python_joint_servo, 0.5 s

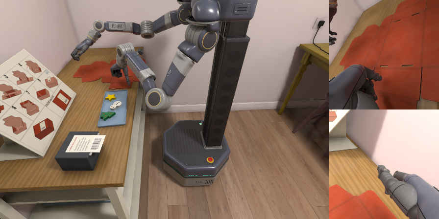R joints 25 69 -54 42 73 -54 -22, 734 -181 840, 10 20 -98, 89 42 17, 0, tips 64 95 79, 23 81 105, 5 84 111, -13 78 106, -31 69 91. L joints 23 42 -65 98 39 -76 3, 469 -16 790, 0 0 -100, -65 76 0, 71, tips 15 12 123, 15 -105 124, 6 -44 75, -10 -40 66, -21 -39 60. Torso joints 475. Base. Camera 240 919 1310, -1 -78 -63, -100 3 -2
right.servo_j([0.433, 1.212, -0.949, 0.733, 1.276, -0.936, -0.381])
right.gripper.move(0.000)
right.move_thumb(0.064, 0.095, 0.079)
right.move_index(0.023, 0.081, 0.105)
right.move_middle(0.005, 0.084, 0.111)
right.move_ring(-0.013, 0.078, 0.106)
right.move_little(-0.031, 0.069, 0.091)
left.servo_j([0.408, 0.740, -1.129, 1.712, 0.688, -1.326, 0.054])
left.gripper.move(0.071)
left.move_thumb(0.015, 0.012, 0.123)
left.move_index(0.015, -0.105, 0.124)
left.move_middle(0.006, -0.044, 0.075)
left.move_ring(-0.010, -0.040, 0.066)
left.move_little(-0.021, -0.039, 0.060)
torso.move(0.475)
base.move(0.000, 0.000, 0.000)

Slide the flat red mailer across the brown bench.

right.servo_j([0.431, 1.212, -0.948, 0.730, 1.277, -0.936, -0.383])
right.move_index(0.023, 0.080, 0.105)
right.move_little(-0.032, 0.069, 0.091)
left.servo_j([0.413, 0.706, -1.139, 1.652, 0.667, -1.255, 0.012])
left.move_thumb(0.015, 0.011, 0.123)
